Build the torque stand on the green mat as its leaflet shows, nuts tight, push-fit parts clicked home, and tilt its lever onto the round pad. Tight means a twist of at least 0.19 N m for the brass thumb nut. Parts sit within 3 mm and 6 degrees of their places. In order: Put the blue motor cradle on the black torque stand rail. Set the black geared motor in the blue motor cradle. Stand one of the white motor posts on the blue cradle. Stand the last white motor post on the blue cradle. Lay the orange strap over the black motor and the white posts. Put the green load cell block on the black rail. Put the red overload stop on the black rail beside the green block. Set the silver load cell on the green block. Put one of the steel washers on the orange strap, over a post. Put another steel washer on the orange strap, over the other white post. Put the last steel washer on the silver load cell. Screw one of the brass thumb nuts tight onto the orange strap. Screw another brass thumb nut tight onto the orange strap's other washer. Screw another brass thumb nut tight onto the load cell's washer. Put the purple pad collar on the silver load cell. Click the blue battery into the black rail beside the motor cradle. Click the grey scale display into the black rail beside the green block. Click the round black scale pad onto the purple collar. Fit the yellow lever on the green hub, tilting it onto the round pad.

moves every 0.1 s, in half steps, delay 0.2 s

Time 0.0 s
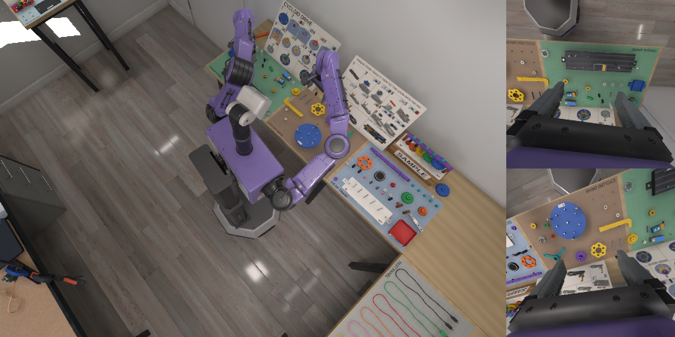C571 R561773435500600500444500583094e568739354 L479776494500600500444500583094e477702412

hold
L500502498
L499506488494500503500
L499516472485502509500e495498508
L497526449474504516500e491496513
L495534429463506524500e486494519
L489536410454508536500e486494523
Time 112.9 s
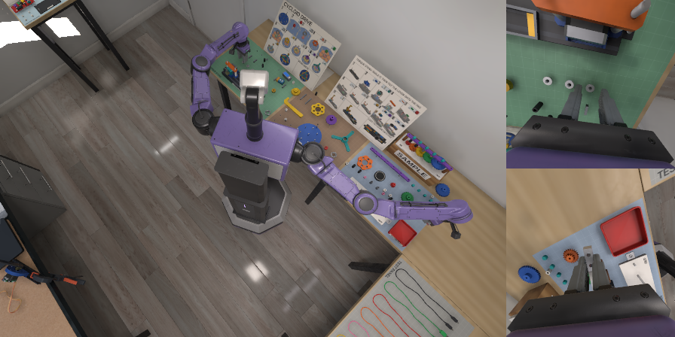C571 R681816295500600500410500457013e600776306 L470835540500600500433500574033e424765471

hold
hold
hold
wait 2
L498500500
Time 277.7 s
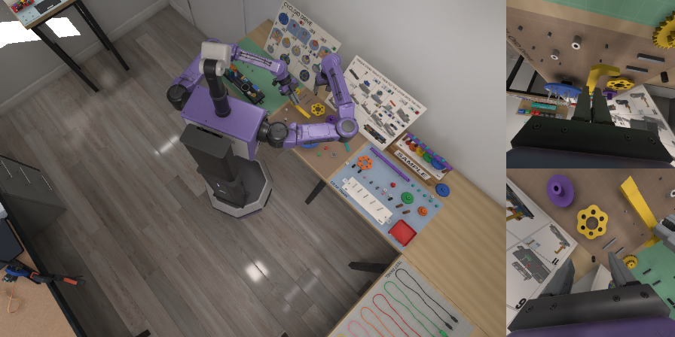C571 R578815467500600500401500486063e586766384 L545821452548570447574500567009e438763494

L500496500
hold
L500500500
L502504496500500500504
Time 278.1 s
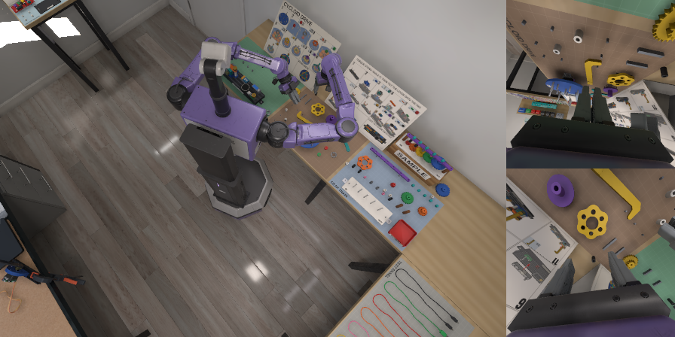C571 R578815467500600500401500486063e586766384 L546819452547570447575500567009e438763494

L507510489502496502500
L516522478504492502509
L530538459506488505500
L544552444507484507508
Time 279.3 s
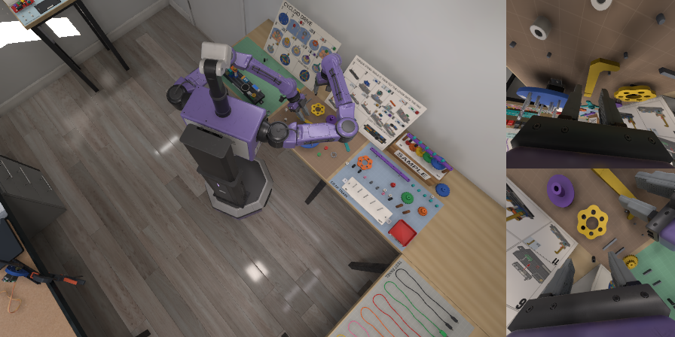C571 R578815467500600500401500486063e586766384 L558834436550577459563500578033e455760480

hold
R500486500 L500512500
R500468500 L500524500
R500444500 L500530500
R500426500 L500526500
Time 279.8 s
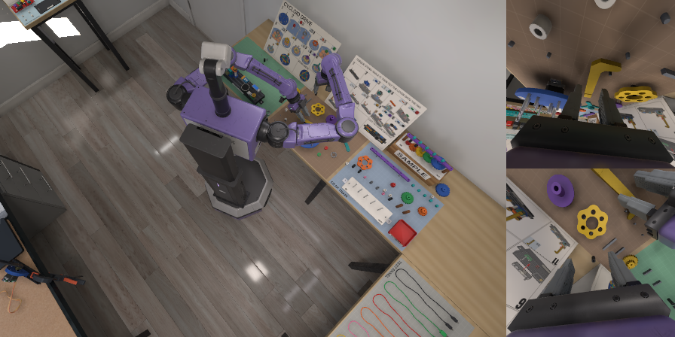C571 R578814467500600500401500486063e586766384 L558835436550577460563500578033e456761479

R498426500 L500518500
R498438500 L500512500
R500462500
R500480500
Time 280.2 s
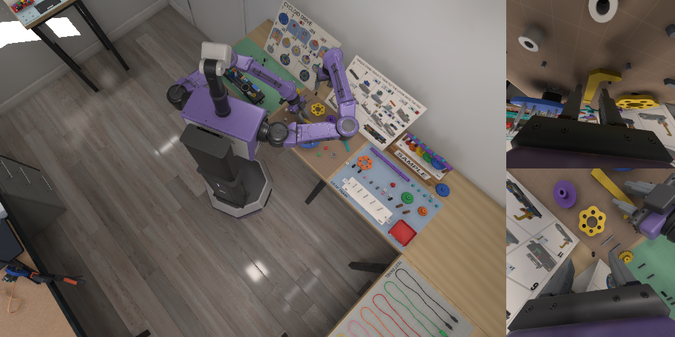C571 R578803467500600500401500486063e586762384 L558839436550577460563500578033e456763479

L500502500
hold
hold
L498500500500500500477
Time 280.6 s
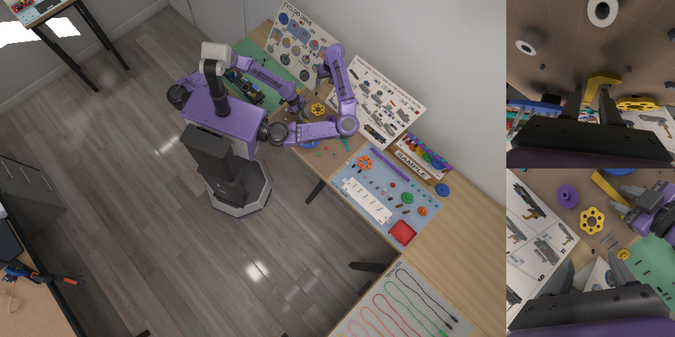C571 R578800467500600500401500486063e586761385 L558840436550577460563500578033e457763479

hold
hold
hold
L500498500
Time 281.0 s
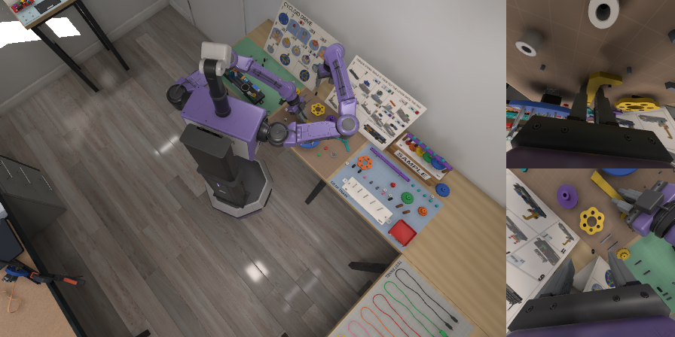C571 R578800467500600500401500486063e586761385 L558840436550577460563500578017e456763479

L504496504
L507490507
L507470507
L506446505
L502410502e487452507
L500382500e481436506
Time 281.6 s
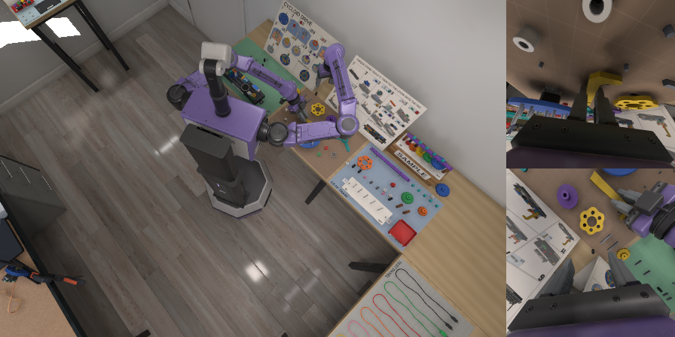C571 R578800467500600500401500486063e586761385 L559836437550577460563500578017e456762479

L500364500e478430504
L500360500e478430500
L500378498e482444498
L500406500
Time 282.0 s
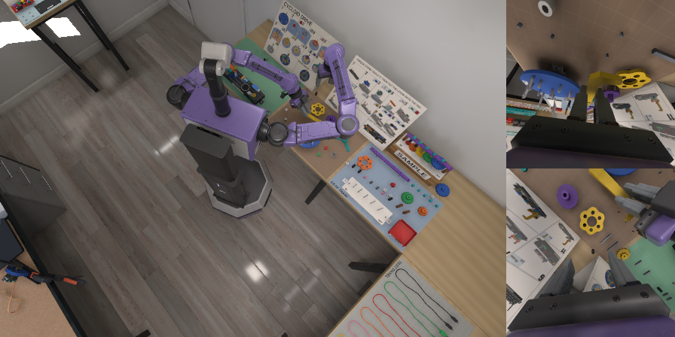C571 R578800467500600500401500486063e586761385 L559817437550577460562500578017e453751480

L500442500
L500470500
hold
hold
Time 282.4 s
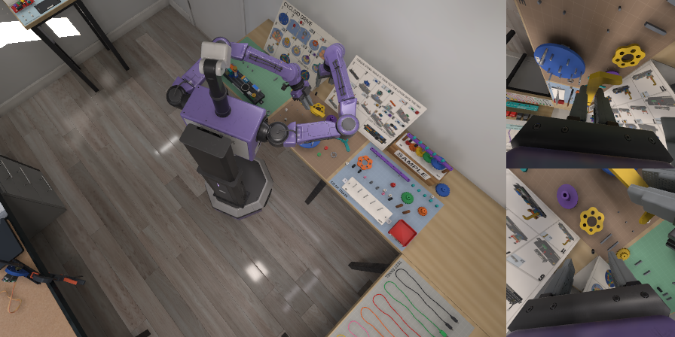C571 R578800467500600500401500486063e586761385 L559805437550577460563500578017e452746479

hold
hold
B496500503
B485500514
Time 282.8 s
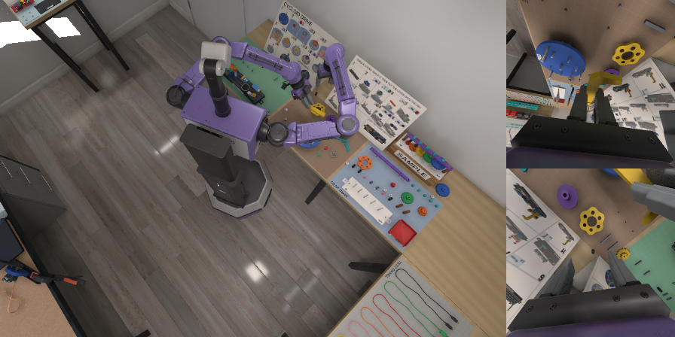C571 R578800467500600500401500486063e586761385 L559805437550577460563500578017e452746479

B470499528
R492494495 B457498541
L491494493500498498500 B448498548
B444497551
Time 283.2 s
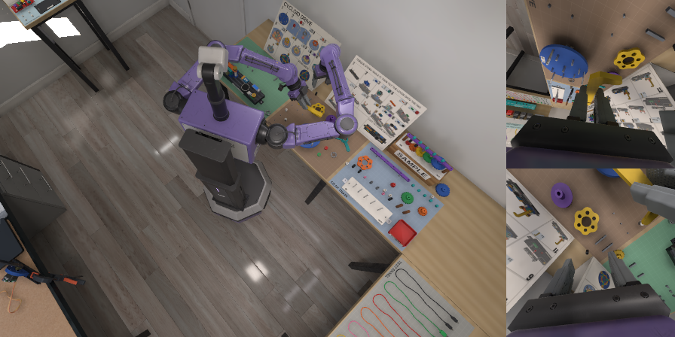C571 R568800466500600499402500478063e582761384 L551805435552577463557501582017e441746468

R500500500 B446497550
B453498542
B464499530
B479499518
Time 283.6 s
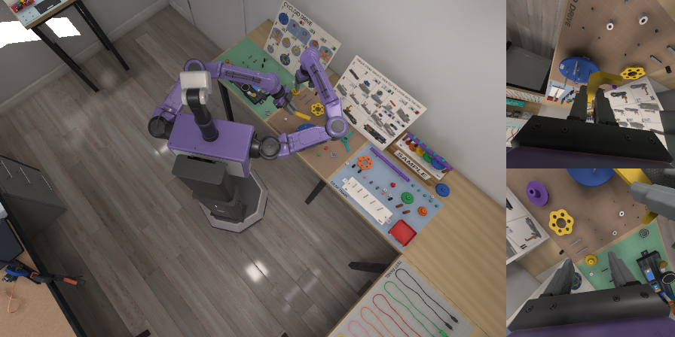C571 R546800460501600500407501463063e573761383 L534804426558576473542500591017e421746445

R504504502 L504502504
L503502506
hold
hold
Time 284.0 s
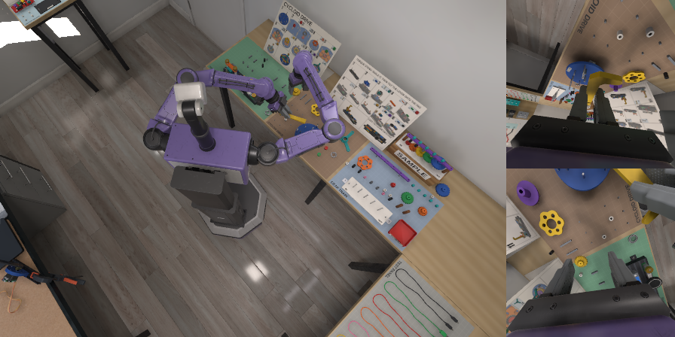C571 R543800459500600500408500461063e571761381 L532805425559577474540500591017e417746439

hold
hold
hold
R502500502
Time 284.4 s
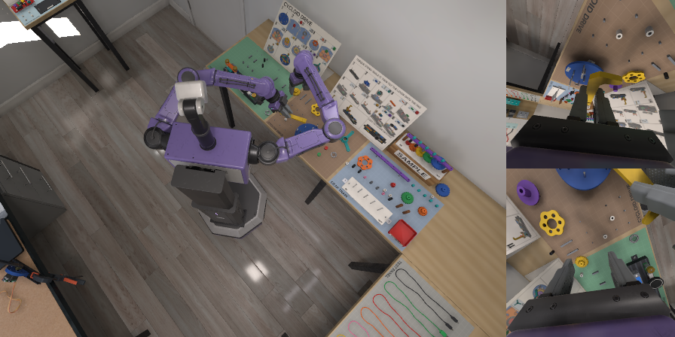C571 R543800458500600500408500462063e572761381 L532804425559577474541500591017e418746439

hold
hold
hold
hold
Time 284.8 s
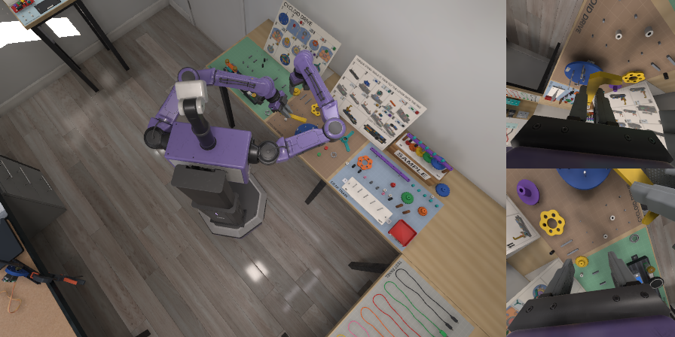C571 R544800459500600500408500461063e572761381 L532805425559577474541500591017e418746439

hold
L491500509506504501500
L480498520512508501500
L464498537524516500500
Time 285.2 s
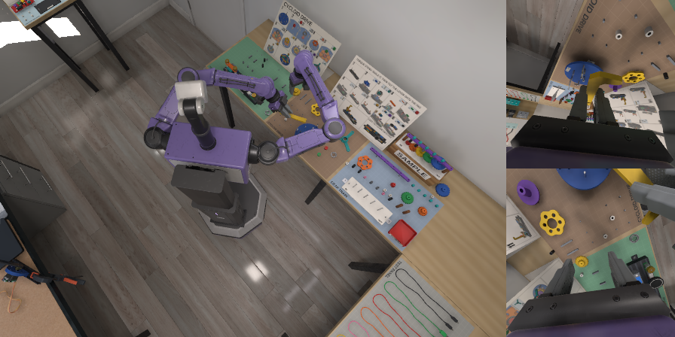C571 R544800459500600500408500461063e572761381 L532805426559577474541500591017e417745439

L451498549532522499500
L442498559538526500500
L437496564540528498500
L435496566542528498500
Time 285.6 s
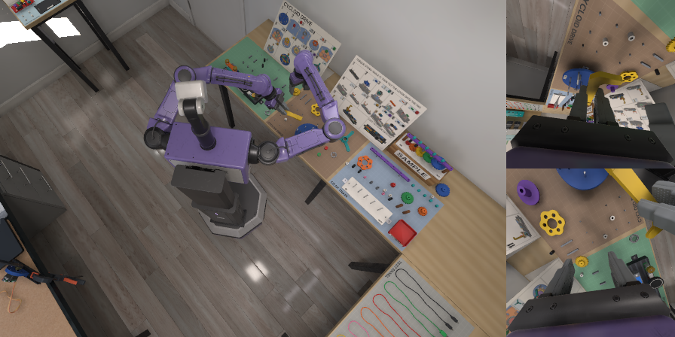C571 R544800459500600500408500461063e572761381 L524804434556580481551484584017e412743441

L435496568543530496500
L435494568543530496500
L435494568541530496500e434498519
L435494568541530496500
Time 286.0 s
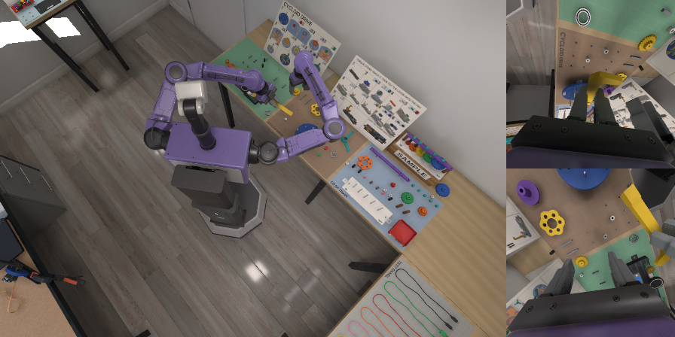C571 R544800459500600500408500461063e572761381 L514803444556582491563464569017e403740444

L435494568540532498500
L435494568542530498500
L435494566542530500500
L437494566542530500500
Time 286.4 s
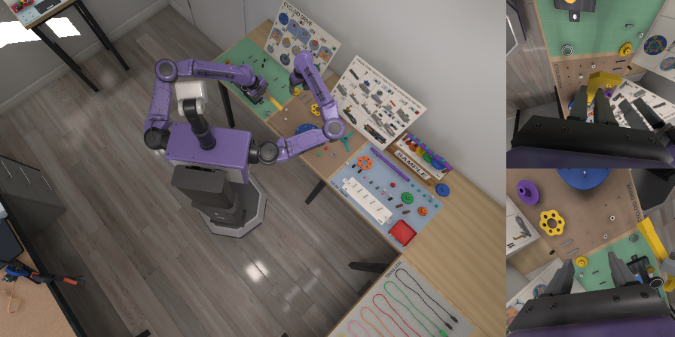C571 R544800459500600500408500461063e572761381 L504803455557582501572450547017e392740446

L437494568542530502500
L435496568542530504500
L435494568542530504500e437512506
L435494568542530504500
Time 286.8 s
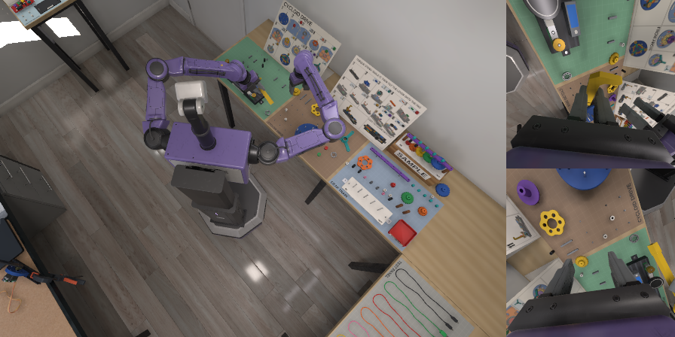C571 R544800459500600500408500461063e572761381 L495802464557582509578443525017e383740447

L435494568542530506500
L435494568542530506500
L435494568541528508500
L435494566541528508500
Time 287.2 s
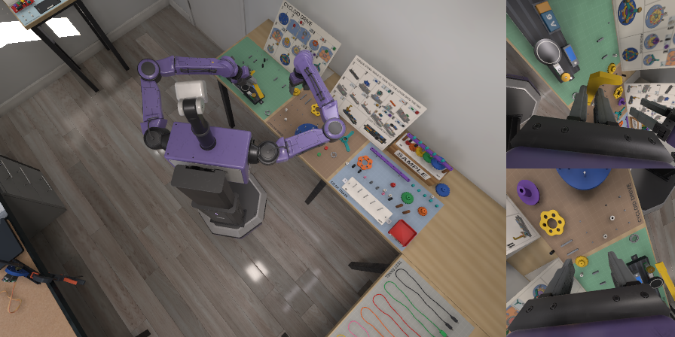C571 R544800459500600500408500461063e572761381 L485801475557580518582443499017e373742448

L435494568541528510500e444516494
L435492566541528510500e446520495
L435492568541528512500e446520493
L435492568543528512500e451518491
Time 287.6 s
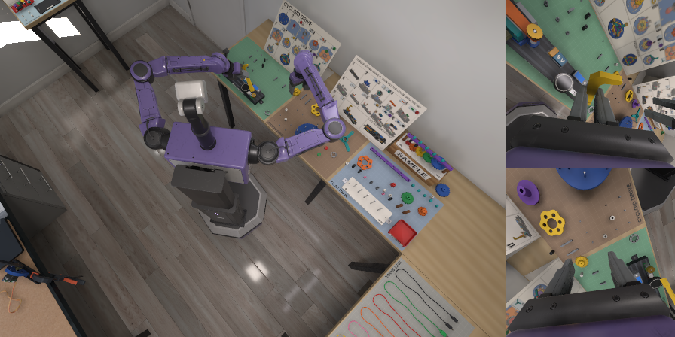C571 R544800459500600500408500461063e572761381 L475800486556578527582450473017e364744447

L435492568543528514500e453520491
L435494568543526514500
L435492568541526514500
L435492568541526514500
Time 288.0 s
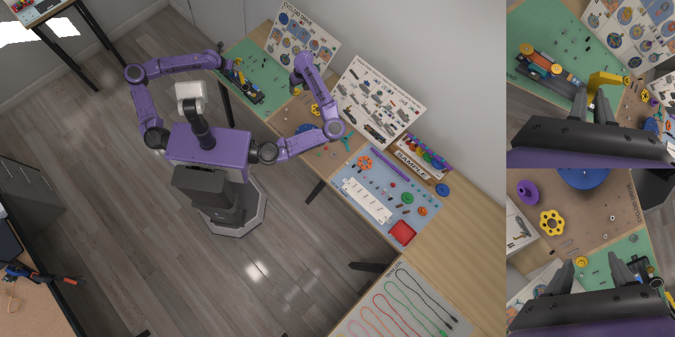C571 R544800459500600500408500461063e572761381 L463799498556574538579467448017e356747446

L435492568543524514500
L437494566543524514500
L441498562543522512500
L451506551535520510500e465530488
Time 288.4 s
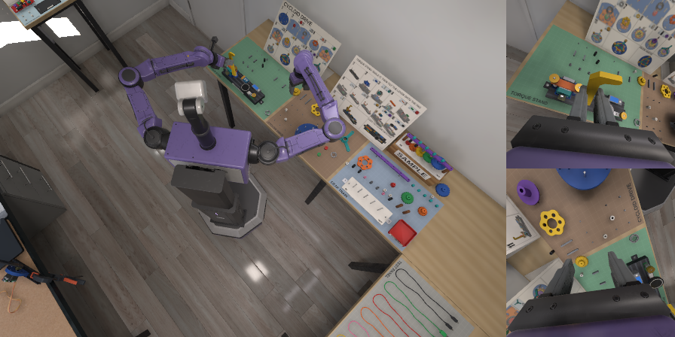C571 R544800459500600500408500461063e572761381 L453797508556569546572487432017e350750443

L462514538528514505500
L478514524
L489508511508504501500
L496502504504502500500
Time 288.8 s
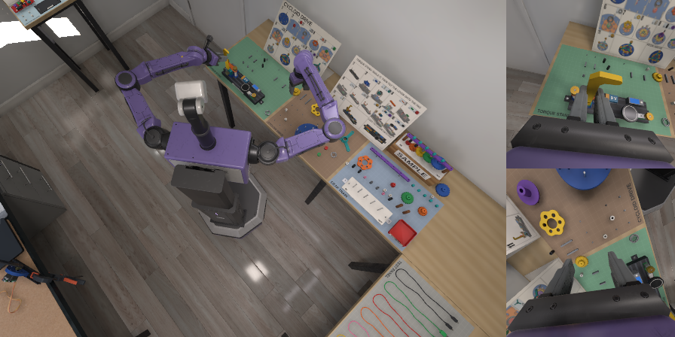C571 R544800459500600500408500461063e572761381 L448799514558564551567498426017e345754442

hold
hold
hold
L500502498
L499502494
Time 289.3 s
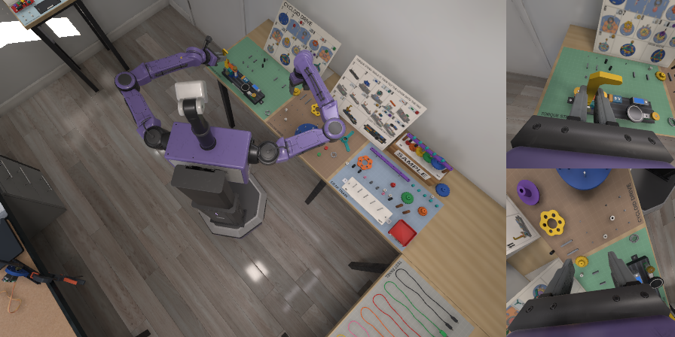C571 R544800459500600500408500461063e572761381 L447799515558563552567500426017e345755442

L499502490
L499502488
L497502488
L497502488
L497504490
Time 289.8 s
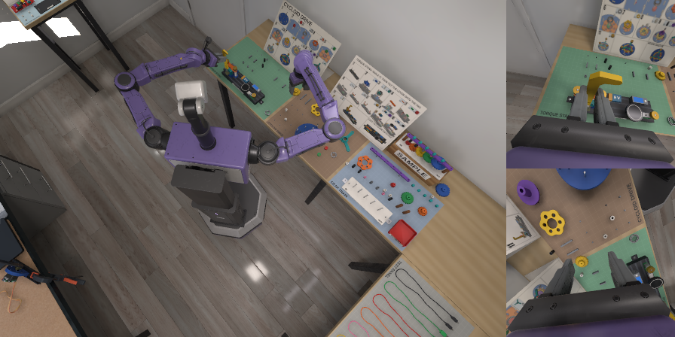C571 R544800459500600500408500461063e572761381 L447800513558563552567500426017e344755441

L499506492
L500508496
L500508498
L500510500
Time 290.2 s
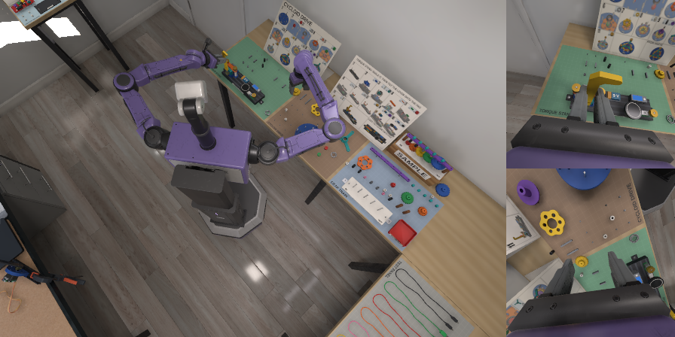C571 R544800459500600500408500461063e572761381 L447801512558563552567500426017e343755441

L500510500
L500512500
L500512500
L500514500
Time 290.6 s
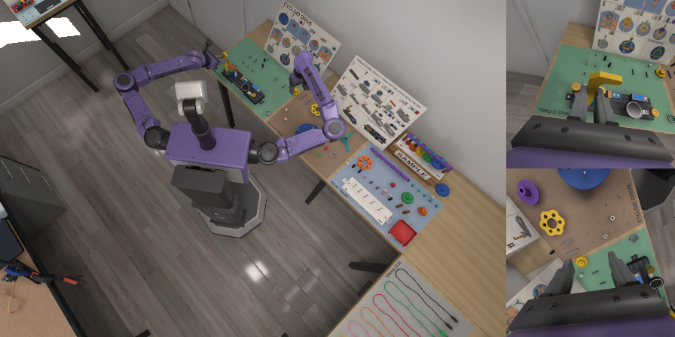C571 R544800459500600500408500461063e572761381 L447802512558563552567500426017e343755441

L500512500
L500510500
hold
hold
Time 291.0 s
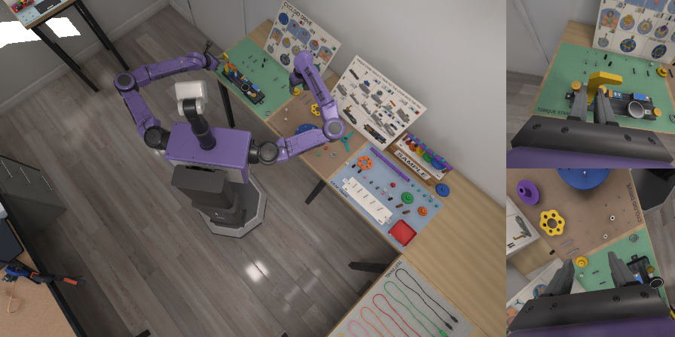C571 R544800459500600500408500461063e572761381 L447804512558563552567500426017e343756441

hold
hold
L498506498
L498512498
L500518500
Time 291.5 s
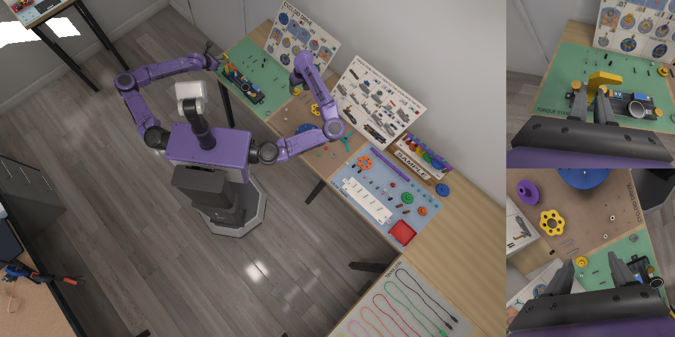C571 R544800459500600500408500461063e572761381 L447805512558563552567500426017e343756441

L500522500500500500500
hold
hold
L500522502
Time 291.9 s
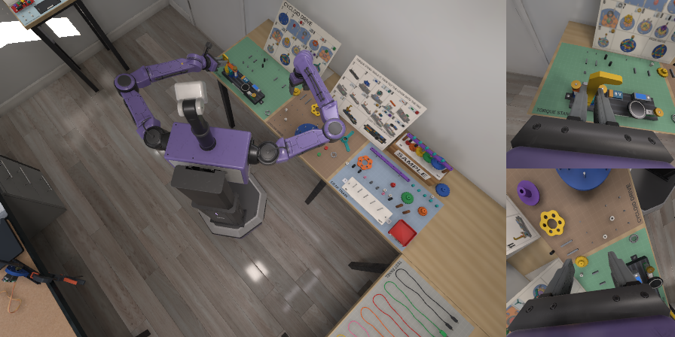C571 R544800458500600500408500461063e572761381 L447805511559561553567500426017e343757441

hold
hold
hold
L500514500
L500508500
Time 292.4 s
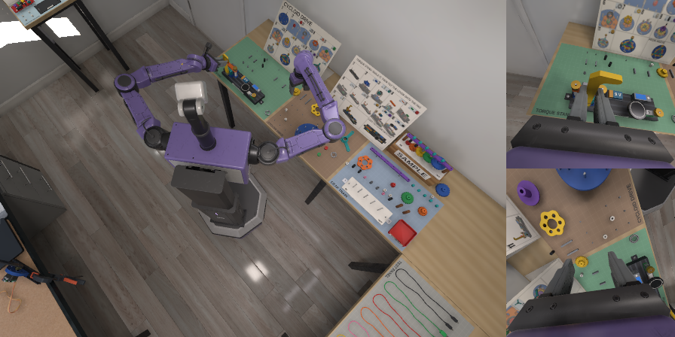C571 R544800458500600500408500461063e572761381 L447805512559561553567500426017e343757441

L500502500
L498498500
L498496500
hold
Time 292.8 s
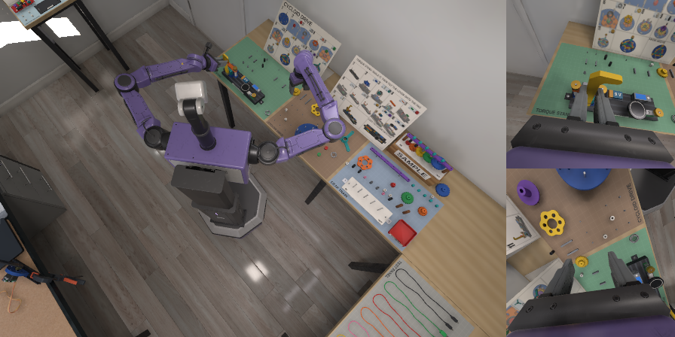C571 R544800459500600500408500461063e572761381 L447805512559562552567500426017e343757441

L500496500
hold
hold
L503500494506500505500
L509502489511500511500e506504505
